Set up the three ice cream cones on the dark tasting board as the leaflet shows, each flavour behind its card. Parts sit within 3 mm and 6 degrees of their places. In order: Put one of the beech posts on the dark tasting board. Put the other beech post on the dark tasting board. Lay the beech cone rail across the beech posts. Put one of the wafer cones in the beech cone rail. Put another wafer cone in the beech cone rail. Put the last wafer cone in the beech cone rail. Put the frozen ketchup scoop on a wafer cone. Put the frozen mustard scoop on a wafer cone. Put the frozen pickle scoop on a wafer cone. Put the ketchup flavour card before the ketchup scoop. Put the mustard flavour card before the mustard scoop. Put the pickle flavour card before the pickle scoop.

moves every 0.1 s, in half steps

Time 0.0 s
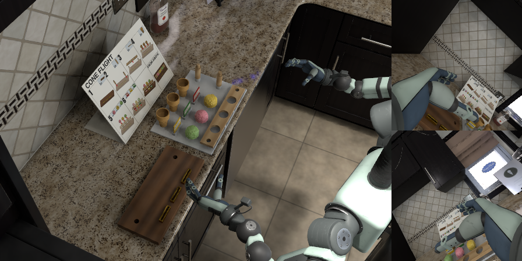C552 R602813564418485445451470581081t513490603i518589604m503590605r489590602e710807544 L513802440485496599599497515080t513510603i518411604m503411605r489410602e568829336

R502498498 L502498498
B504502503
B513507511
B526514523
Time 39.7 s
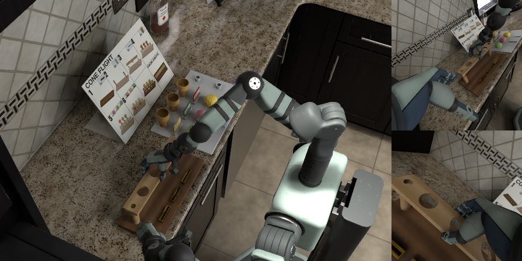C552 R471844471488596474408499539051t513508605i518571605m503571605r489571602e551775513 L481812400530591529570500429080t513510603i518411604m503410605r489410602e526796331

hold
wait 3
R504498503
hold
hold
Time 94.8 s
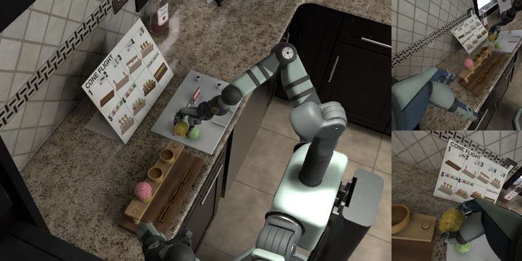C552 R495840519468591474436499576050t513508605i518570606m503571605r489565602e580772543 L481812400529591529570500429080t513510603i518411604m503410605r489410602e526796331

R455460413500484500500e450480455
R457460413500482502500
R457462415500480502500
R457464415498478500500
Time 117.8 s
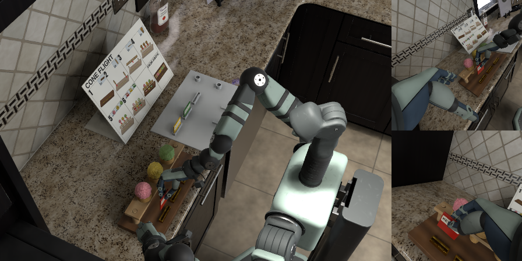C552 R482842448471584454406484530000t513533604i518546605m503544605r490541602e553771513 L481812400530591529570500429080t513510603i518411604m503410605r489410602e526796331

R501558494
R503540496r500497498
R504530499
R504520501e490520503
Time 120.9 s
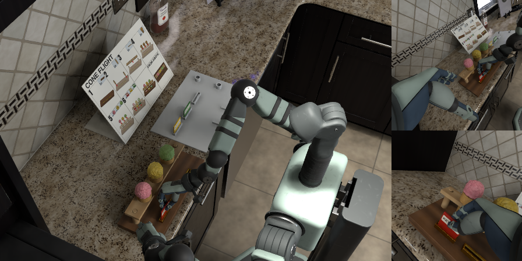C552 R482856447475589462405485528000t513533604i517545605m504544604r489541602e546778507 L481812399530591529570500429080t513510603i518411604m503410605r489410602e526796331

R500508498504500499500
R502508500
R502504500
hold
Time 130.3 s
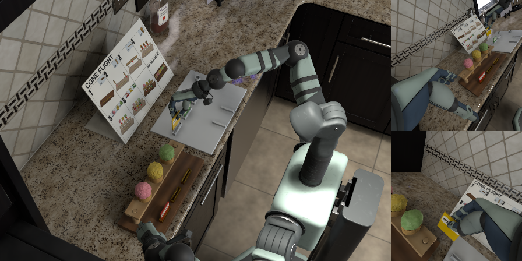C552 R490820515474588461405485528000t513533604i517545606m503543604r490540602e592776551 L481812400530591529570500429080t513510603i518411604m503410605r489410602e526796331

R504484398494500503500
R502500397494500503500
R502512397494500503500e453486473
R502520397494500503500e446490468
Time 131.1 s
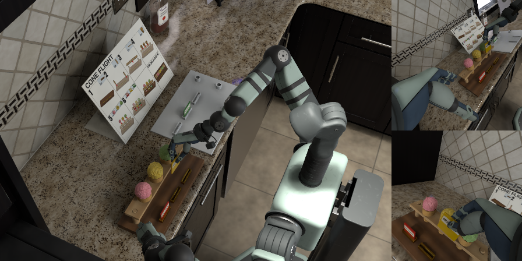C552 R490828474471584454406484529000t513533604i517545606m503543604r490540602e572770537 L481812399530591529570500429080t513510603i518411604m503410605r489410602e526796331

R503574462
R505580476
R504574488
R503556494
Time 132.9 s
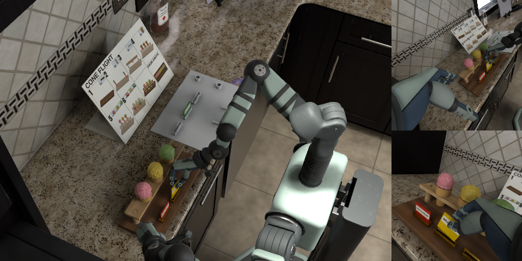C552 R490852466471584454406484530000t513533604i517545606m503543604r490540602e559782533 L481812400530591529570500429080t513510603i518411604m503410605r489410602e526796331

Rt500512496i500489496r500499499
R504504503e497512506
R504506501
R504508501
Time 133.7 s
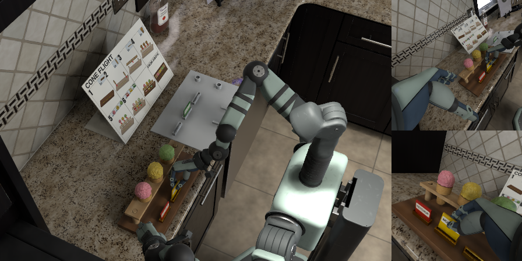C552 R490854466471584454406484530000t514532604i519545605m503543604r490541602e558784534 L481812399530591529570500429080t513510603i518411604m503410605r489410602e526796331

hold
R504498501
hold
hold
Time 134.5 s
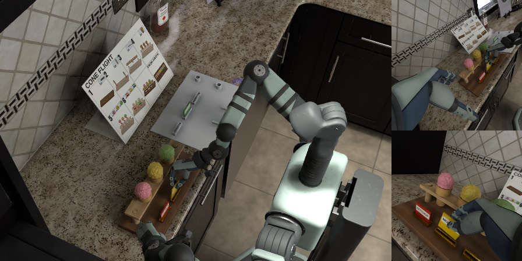C552 R490852466471584454406484530000t514532604i519545605m503543604r490541602e559783533 L481812400530591529570500429080t513510603i518411604m503410605r489410602e526796331

hold
hold
hold
R502500500498500500500
R504500501496500497500
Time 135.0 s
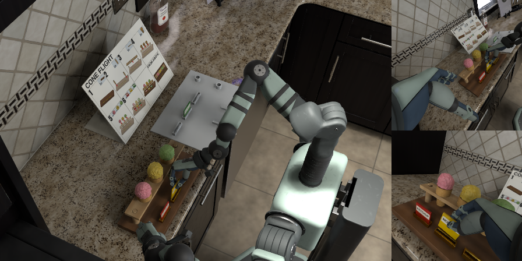C552 R490852466471583453406484530000t514532604i519545605m503543604r490541602e559783534 L481812400530591529570500429080t513510603i518411604m503410605r489410602e526796331

R504500503497500495500
R504500503497502494500
R504500501497502495500
R504500501
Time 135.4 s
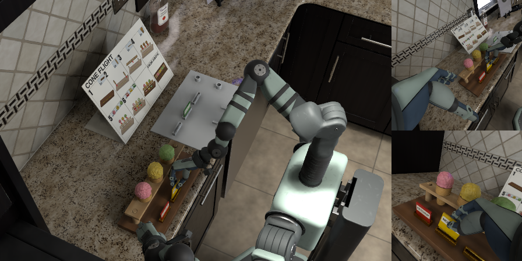C552 R490853466474583451406489531000t514532604i519545605m503543604r490541602e559783534 L481812400530591529570500429080t513510603i518411604m503410605r489410602e526796331

R504502501
R502504500
R502506500
R502508502
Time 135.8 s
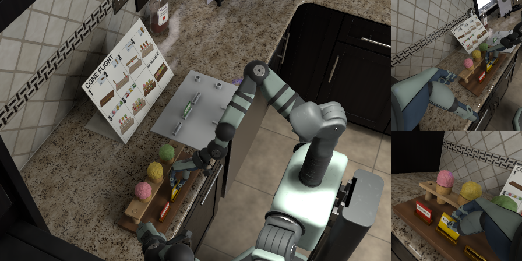C552 R490854466474583451406489531000t514532604i519545605m503543604r490541602e559783534 L481812400530591529570500429080t513510603i518411604m503410605r489410602e526796331

R504508503
R505504505
R505502505502500498500
R504502503506500497500
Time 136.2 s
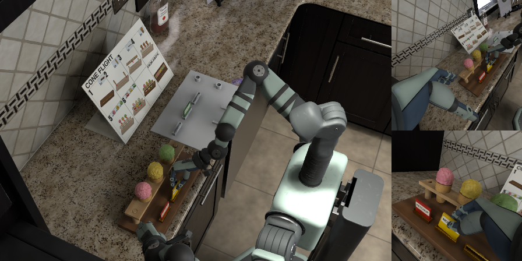C552 R491855467474584452406489531000t514532604i519545605m503543604r490541602e559784534 L481812400530591529570500429080t513510603i518411604m503410605r489410602e526796331

R501502496511500495500
R499504494511500495500
R499506494511500495500
R501506496509500495500
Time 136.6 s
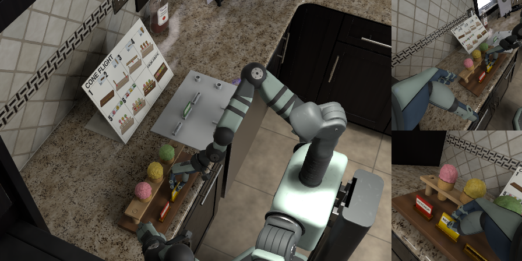C552 R490857466478588459405490530000t514532604i519545605m503543604r490541602e556781529 L481812399530591529570500429080t513510603i518411604m503410605r489410602e526796331

R501506496506500497500
R502508498
R504508501
hold
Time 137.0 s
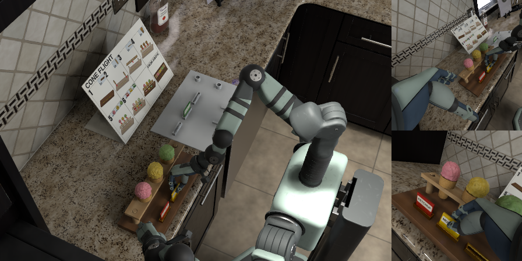C552 R490858466478589460405490530000t514532604i519545605m503543604r490541602e555781527 L481812400530591529570500429080t513510603i518411604m503410605r489410602e526796331

hold
R502502500t499507498i499496499m500499500r500499499
Rt499500500i500499500m500499500r500499500
Rt500499500i500501500m500501500r500501500
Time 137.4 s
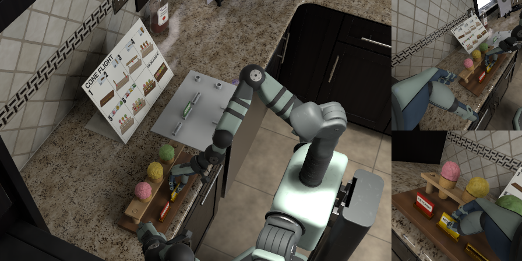C552 R490858466478589461405490530001t513531605i519545606m503543605r490541602e554781527 L481812400529591529570500429080t513510603i518411604m503410605r489410602e526796331

hold
Rt500500499i500501500m500502500r500502500
Rt500499500i500501500m500502500r500502500
Rt500495500i500505500m500505500r500505500
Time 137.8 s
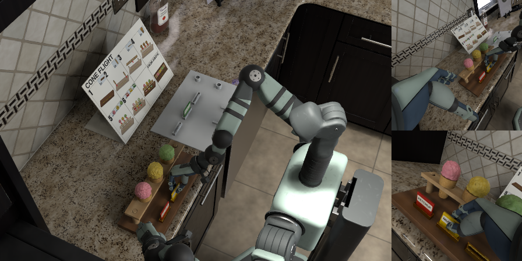C552 R490859466478589461405490530004t514529604i519547606m503546604r490543602e554782527 L481812400530591529570500429080t513510603i518411604m503410605r489410602e526796331

Ri500506499m500506500r500507500
Rt499497500i499504500m500505501r500508500
Rt499500500i499502500r500506500
R504490503t499499500i499503501m500504501r500505500
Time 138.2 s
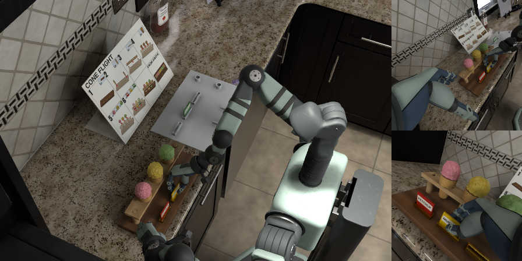C552 R490858466479589461405490530013t513526605i518552605m503551605r490552602e554782527 L481812400530591529570500429080t513510603i518411604m503410605r489410602e526796331

R505476505i499502500
R505456509t500498500i500502500m501503500r500503500
R505434511t500498500
R506414515i500501500m500501500e539458511
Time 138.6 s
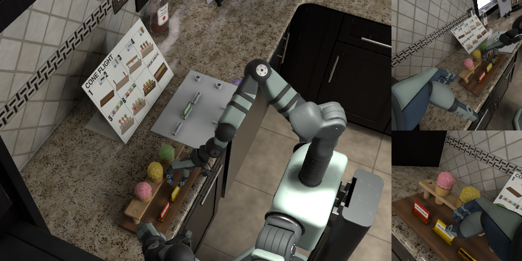C552 R490848467478589460405490530018t512524605i518554605m504555605r490555602e558776528 L481812400530591529570500429080t513510603i518411604m503410605r489410602e526796331

R505400519e547456513
R506398531e552460517
R509408552
R512436576t500499500i500501500m500501500r500501500
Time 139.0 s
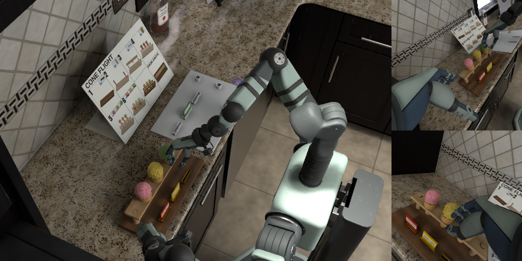C552 R491828475478589461405490530019t512524605i518555605m503555605r490555602e570768533 L481812399530591529570500429080t513510603i518411604m503410605r489410602e526796331

R515470597
R515502607502500500500i500501500
R515522607
R516532605t500499500i500501500m500501500r500501500
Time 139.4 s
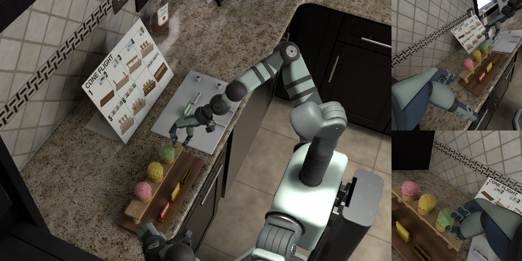C552 R494829497478589461405490530020t512523604i518556605m503556605r490556602e583772545 L481812400530591529570500429080t513510603i518411604m503410605r489410602e526796331

R516534605502498502500e551554552
R516534605e550554545
R516534605e547550537
R516532605t500499500i500501500m500501500r500501500
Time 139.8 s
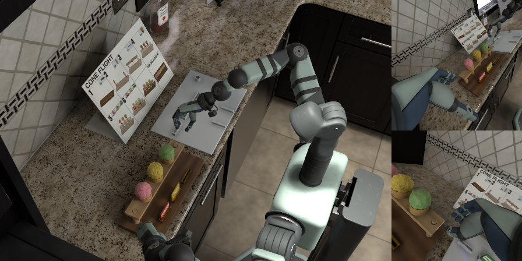C552 R496836520477590462405488529022t512522604i518557605m503557605r490557602e594783555 L481812400530591529570500429080t513510603i518411604m503410605r489410602e526796331

R516534605
R516534605502500500500
R516534603
R516534603502500502500t500499500i500501500m500501500r500501500
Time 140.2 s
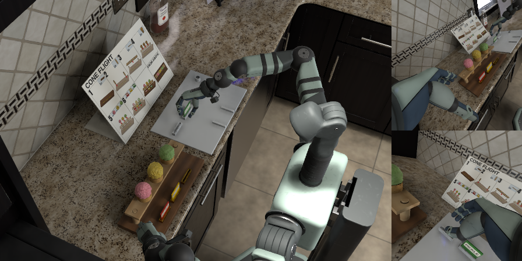C552 R498844542477590462405488528023t512522604i518558605m503558605r490558602e601790559 L481812400529591529570500429080t513510603i518411604m503410605r489410602e526796331

R516532603
R515532599t500499500
R513528593
R512524576502500500500
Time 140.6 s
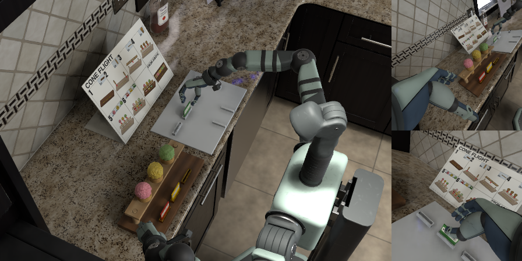C552 R501850562477590463405487528025t512521604i518558605m503558605r490559602e604795561 L481812400529591529570500429080t513510603i518411604m503410605r489410602e526796331

R508516556
R506510533
R504502513
hold
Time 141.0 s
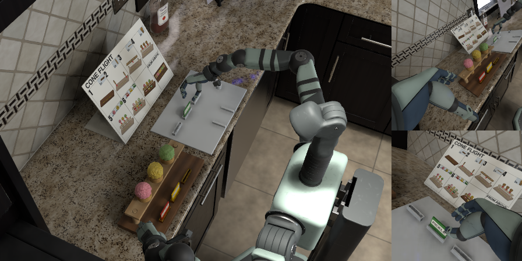C552 R501852569477590463405487528025t512521604i518558605m503559605r490559602e603796561 L481812400529591529570500429080t513510603i518411604m503410605r489410602e526796331

R502498498
hold
R500502498500500502500t501500500i500499500m500499500r500499500
R501506496
R499514492500498502500t500501500r500497500
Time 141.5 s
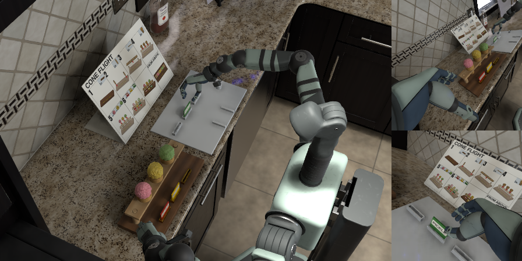C552 R501853568476590463405486528025t513521604i518558605m503558605r490558602e603797561 L481812400529591529570500429080t513510603i518411604m503410605r489410602e526796331

R498522488t500506499i500497499m500498499
R496528485t500501500i500498500m500498500r500499500
R496530485i500499500m500499500r500498500
R496526487t500503500i500498500m500499500r500497500
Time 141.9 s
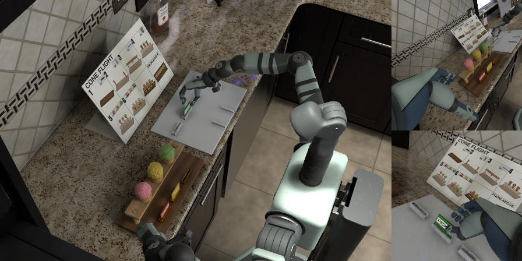C552 R500859566476590463405486527020t513523604i518556605m503556605r490556602e601799561 L481812400529591529570500429080t513510603i518411604m503410605r489410602e526796331

R497522490t500500501i500499500m500499500r500499500
R499514492t500499500r500499500
Rt500505498i500497499m500497499e498512502
Rt500502500i500499500m500499500
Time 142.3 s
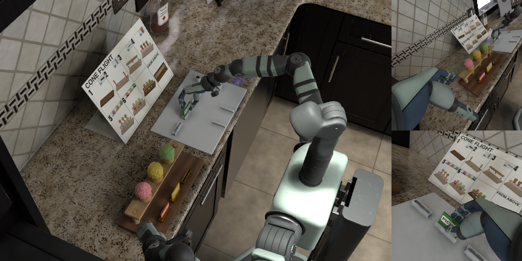C552 R499862564476590463405485527017t513525604i518554605m503555605r490554602e600801561 L481812400530591529570500429080t513510603i518411604m503410605r489410602e526796331

Rt500503500i500499500
Rt501505499i500498500m500499500r500496500
Rt500501500i500498500m500497500r500497500
Rt500502500i500496500m500495500r500495500
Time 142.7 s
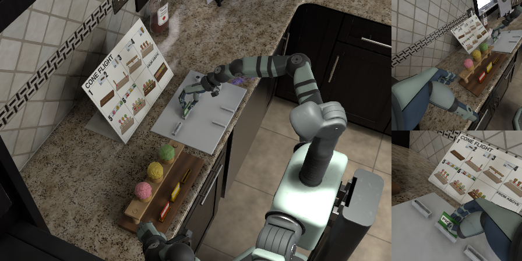C552 R499862564476590463405485527011t513529604i518552605m503553605r490551602e601801561 L481812400529591529570500429080t513510603i518411604m503410605r489410602e526796331

Rr500495500
Rt500502500i500496500m500495500r500495500
Rt500503500i500496500m500495500r500495500
Ri500496500m500495500r500495500
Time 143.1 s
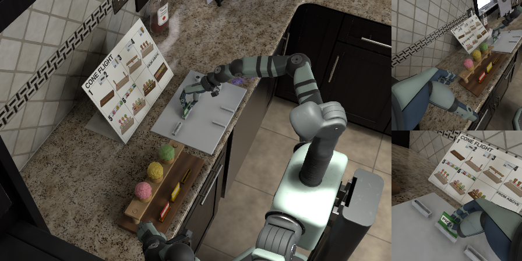C552 R499862564476590463405485527004t513530604i518548605m503547605r490545602e601801561 L481812400529591529570500429080t513510603i518411604m503410605r489410602e526796331

Rt500503500i500496500m500495500
Rt500501500i500499500m500500499r500497500
Rt500507498i500497498m500500499
Rt501512495i499494497m501499498
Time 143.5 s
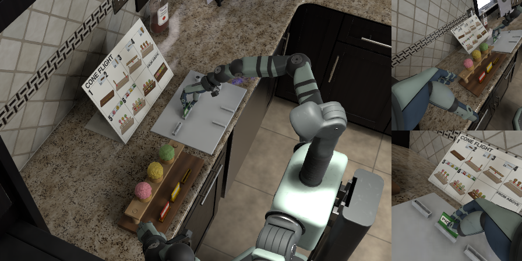C552 R499862564476590463405485527002t513531604i518546605m503544605r489542603e601801561 L481812400529591529570500429080t513510603i518411604m503410605r489410602e526796331

Rt501513495i499493497m501497499
R502492498i499492497r501497498
R502480498m500496499r501496498
R503470492r500497499
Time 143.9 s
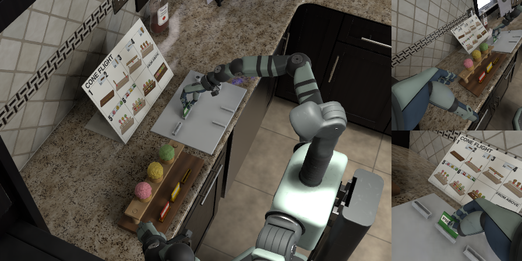C552 R499860564476590463405486527000t513533604i517546605m504544605r490541602e601800561 L481812400530591529570500429080t513510603i518411604m503410605r489410602e526796331

R502464482r500499499
R502460460500500502500
R501456436
R501454419498500502500
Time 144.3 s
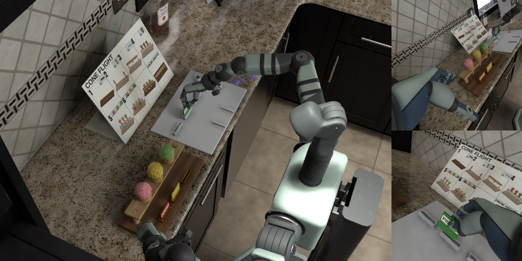C552 R499853556475589463405485527000t513533604i517546605m504543605r490541602e604797561 L481812400530591529570500429080t513510603i518411604m503410605r489410602e526796331

R500450411496500501500
R501450407494500503500
R501450407
R501452407496500501500
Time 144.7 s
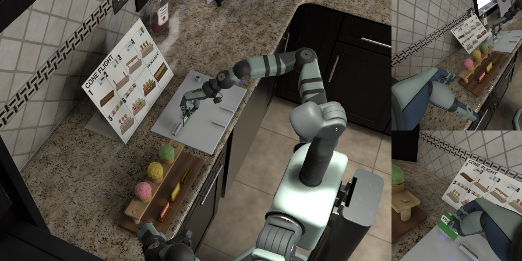C552 R499842537474588460405484528000t513533604i517546605m504543605r490541601e604792560 L481812400530591529570500429080t513510603i518411604m503410605r489410602e526796331

R501452407495500503500
R501458405494500503500
R502466401494500503500e471478490
R501482403t500511496r500500501
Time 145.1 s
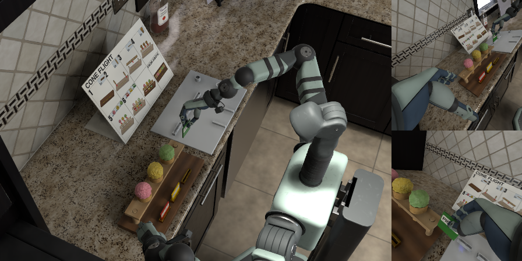C552 R499834517472586457406484529000t513533604i517546605m504543605r490541601e600786558 L481812400529591529570500429080t513510603i518411604m503410605r489410602e526796331

R500498409496500501500
R501516417
R502534424498498502500i500492497m500497498r500498499
R501546432498498502500
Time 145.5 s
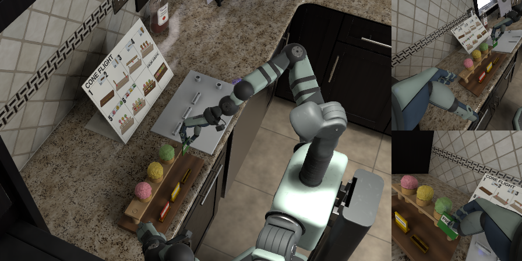C552 R499837499471585455406484529000t513533604i517546605m503543605r489541603e591783554 L481812400530591529570500429080t513510603i518411604m503410605r489410602e526796331

R503552436498500502500
R503548448
R503538462498500502500
R503530478
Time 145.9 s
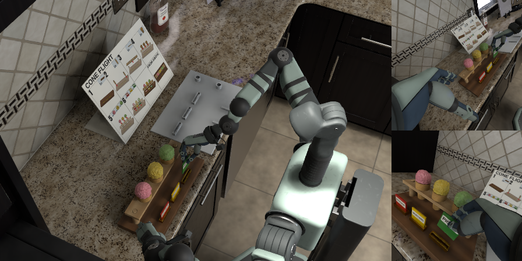C552 R499847487471584454406483529000t513533604i517546605m503543604r489540602e580785551 L481812399530591529570500429080t513510603i518411604m503410605r489410602e526796331

R503526490
R504520499
hold
hold
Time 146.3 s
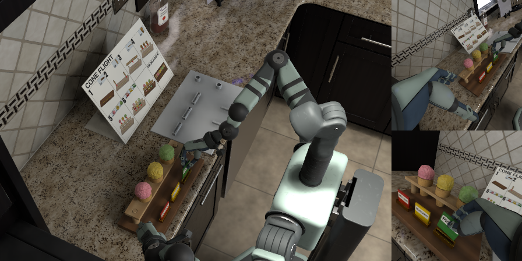C552 R499851486471584453406483529000t513533604i517546605m503543604r489540602e578787551 L481812400530591529570500429080t513510603i518411604m503410605r489410602e526796331

R502498500
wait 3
R504500501
R504502501
R504506501
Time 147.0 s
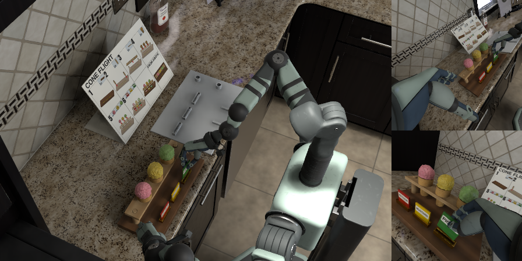C552 R499852486471584453406483529000t513533604i517546605m503543604r489540602e578787551 L481812400530591529570500429080t513510603i518411604m503410605r489410602e526796331

R504506503
R502506502
R502506500
R504508501
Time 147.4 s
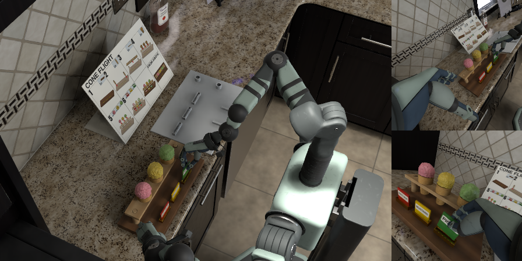C552 R499853486471584454406483529000t513533604i517546605m503543604r489540602e577789551 L481812400530591529570500429080t513510603i518411604m503410605r489410602e526796331

R504508501
R504508503
R503506505502500500500
R503502505504500499500
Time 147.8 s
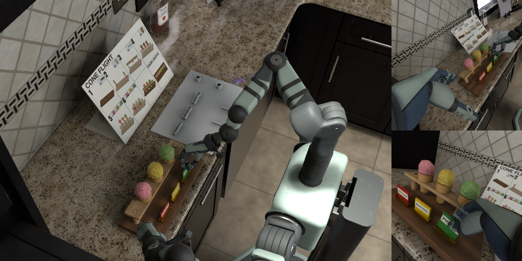C552 R500855486471584454406483529000t513533604i517546605m503543604r489540602e577790551 L481812400530591529570500429080t513510603i518411604m503410605r489410602e526796331

R502500502506500497500e493496495
R501502496509500495500
R501504494511500495500
R499504494511500495500
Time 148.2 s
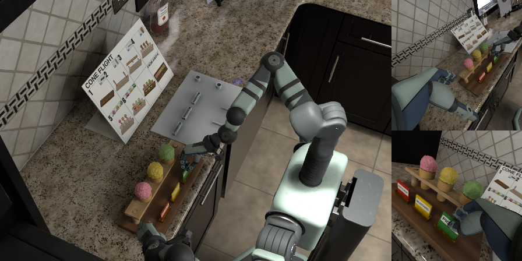C552 R499856486474588460405484528000t513533604i517546605m503543604r489540602e574788549 L481812400530591529570500429080t513510603i518411604m503410605r489410602e526796331

R499506496509500495500
R501508496506500497500
R502510498
R504508501
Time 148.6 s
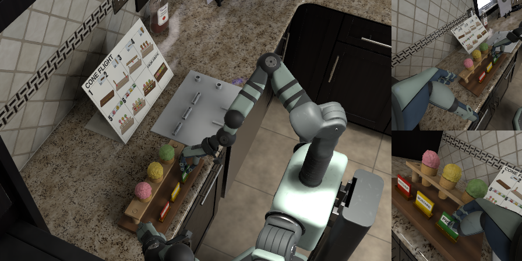C552 R499858485475590463405485527000t513533604i517546605m503543604r489540602e571786546 L481812399530591529570500429080t513510603i518411604m503410605r489410602e526796331

hold
R504498501
hold
hold
hold
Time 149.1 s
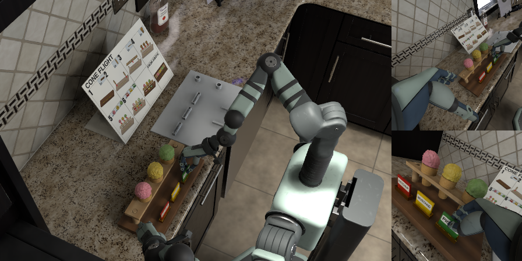C552 R499858485476590463405485527000t513533604i517546605m503543604r489540602e571786546 L481812400530591529570500429080t513510603i518411604m503410605r489410602e526796331

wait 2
Rt499508497i500495498m500498499r500499500
Rt500502500i500499500m500499500r500499500
Rt500499500i500501500m500501500r500501500
hold
Rt500499500i500501500m500501500r500502500
Ri500501500m500501500r500502500
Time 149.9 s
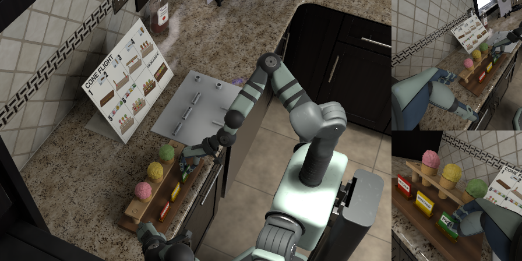C552 R499858485475590463405485527003t513531604i517548605m503545605r489542602e571786546 L481812400530591529570500429080t513510603i518411604m503410605r489410602e526796331

Rt500496500i500504500m500504500r500504500
hold
Rm500505500r500504500
Rt500499500m500504500r500506500
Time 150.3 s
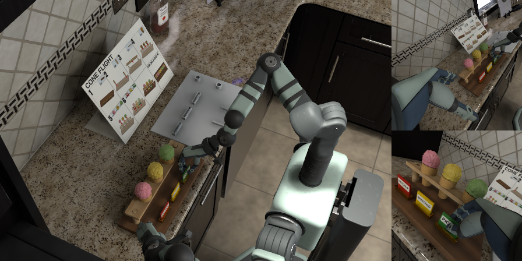C552 R499858485475590463405485527011t513527604i517551605m503549604r489546602e571786546 L481812400530591529570500429080t513510603i518411604m503410605r489410602e526796331

R502496502t500499500i500502500m500504501r500508500
R503484505t499498500i500502500m500504501r500507500
R507470509t499497500i500503500
R512464514t500496500i500503500m500504500r500504500
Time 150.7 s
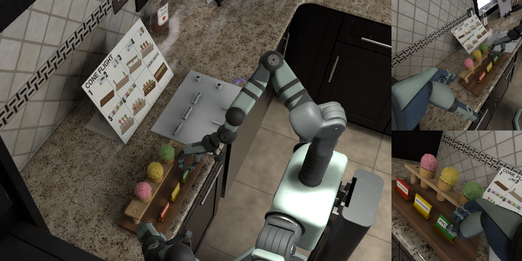C552 R499854486475590463405485527016t513525604i518554605m503554605r489554602e573784546 L481812400530591529570500429080t513510603i518411604m503410605r489410602e526796331

R515462520m500502500r500502500
R520466529t500496500i500504500m500504500r500504500
R523468538i500503500m500502500r500502500
R527468540t500495500i500505500m500505500r500505500
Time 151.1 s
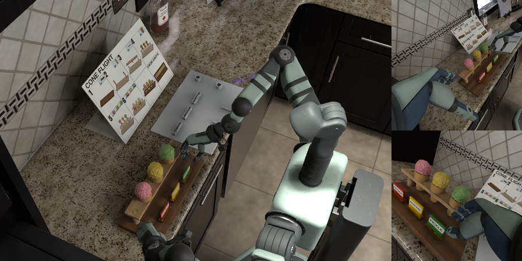C552 R503847493475590463405485527024t513521604i518558605m503558605r489558602e582781550 L481812400530591529570500429080t513510603i518411604m503410605r489410602e526796331

R527468542t500498500i500502500m500502500r500502500
R527468542t500495500i500504500m500505500r500505500
R527468542t500498500i500502500m500502500r500502500
R527468542t500495500i500505500m500505500r500505500
